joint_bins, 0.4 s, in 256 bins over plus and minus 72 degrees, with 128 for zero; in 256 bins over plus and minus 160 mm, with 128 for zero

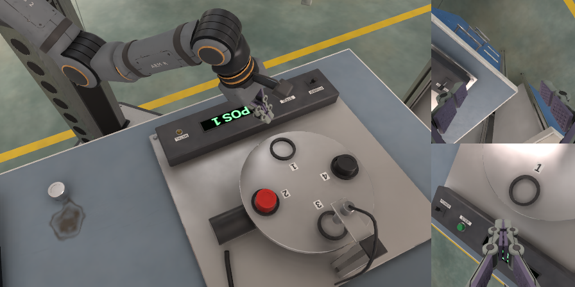R joints 33 -2 87 9 -98 -159, 638 -159 136, 36 19 -91, -24 -92 -29, 0. L joints 56 0 60 0 -116 0, 641 217 186, 0 0 -100, 0 100 0, 106. Torso joints 722. Camera 708 -563 664, -23 48 -85, 93 37 -4

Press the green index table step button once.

135 118 106 136 139 130 0 128 128 128 128 128 128 255 128
